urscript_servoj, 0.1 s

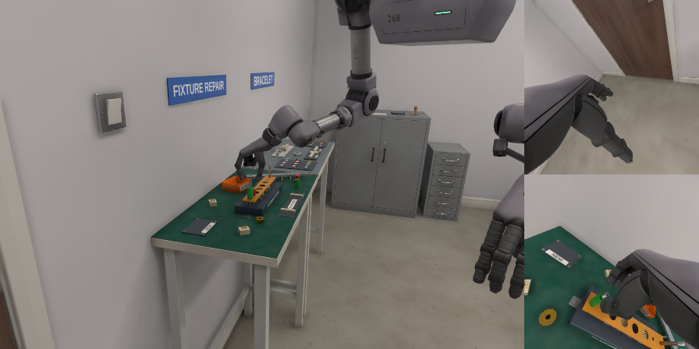R joints -27 6 107 -32 -62 70, 295 -390 129, 3 -5 -100, 57 -82 5, 33, tips 15 23 124, 23 71 125, 5 71 126, -11 40 66, -27 38 60. L joints -20 22 121 13 -63 12, 381 348 206, 0 0 -100, -100 0 0, 96, tips 15 12 123, 26 -105 124, 5 -106 125, -16 -106 122, -40 -102 103. Torso joints 680. Base. Camera 924 469 476, -59 -75 -30, -79 62 1
servoj([-0.4745, 0.1132, 1.8703, -0.5622, -1.0742, 1.2261]) # right
rq_move(168) # right
set_thumb([0.015, 0.023, 0.124]) # right
set_index([0.023, 0.071, 0.125]) # right
set_middle([0.005, 0.071, 0.126]) # right
set_ring([-0.011, 0.040, 0.066]) # right
set_little([-0.027, 0.038, 0.060]) # right
servoj([-0.3448, 0.3814, 2.1112, 0.2307, -1.0985, 0.2165]) # left
rq_move(0) # left
set_thumb([0.015, 0.012, 0.123]) # left
set_index([0.026, -0.105, 0.124]) # left
set_middle([0.005, -0.106, 0.125]) # left
set_ring([-0.016, -0.106, 0.122]) # left
set_little([-0.040, -0.102, 0.103]) # left
set_torso([0.680])
set_base([0.000, 0.000, 0.0000])

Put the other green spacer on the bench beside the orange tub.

servoj([-0.4554, 0.1048, 1.7462, -0.6064, -0.9814, 1.2936]) # right
rq_move(167) # right
set_index([0.023, 0.071, 0.126]) # right
set_ring([-0.012, 0.041, 0.065]) # right
servoj([-0.3445, 0.3804, 2.1109, 0.2308, -1.0983, 0.2160]) # left
